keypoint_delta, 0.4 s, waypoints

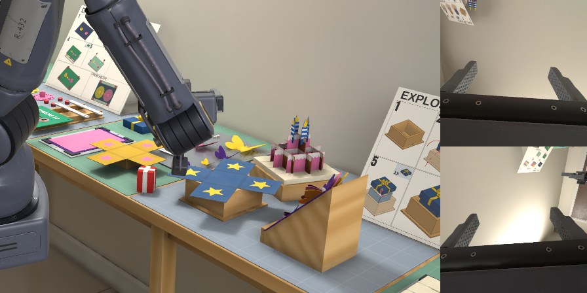R -51 321 1165, -8 7 99, -99 8 -9, 110. L -413 347 1679, 99 7 12, -12 3 99, 110. Camera 613, 2 33 94, 100 -6 0

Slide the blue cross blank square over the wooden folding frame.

R502500504475502498522511500 L506501499511510455491510517
